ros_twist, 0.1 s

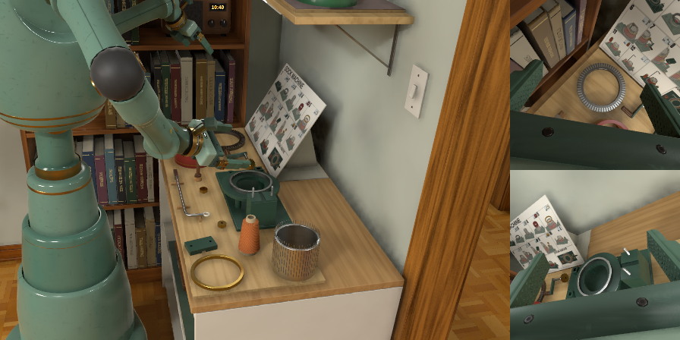R 353 -386 287, 95 7 -31, -7 -91 -41, 110. L 542 211 357, 64 15 -76, 25 -97 1, 110. Base. Camera -269 -1432 882, 48 74 -48, 85 -52 6

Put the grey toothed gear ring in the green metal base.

right_twist: {linear: {x: 0.123, y: -0.015, z: -0.035}, angular: {x: -0.04, y: 0.01, z: -0.58}}
right_gripper: {position: 0.110}
left_twist: {linear: {x: 0.000, y: 0.000, z: 0.000}, angular: {x: 0.00, y: 0.00, z: 0.00}}
left_gripper: {position: 0.110}
cmd_vel: {linear: {x: 0.000, y: 0.000}, angular: {z: 0.00}}
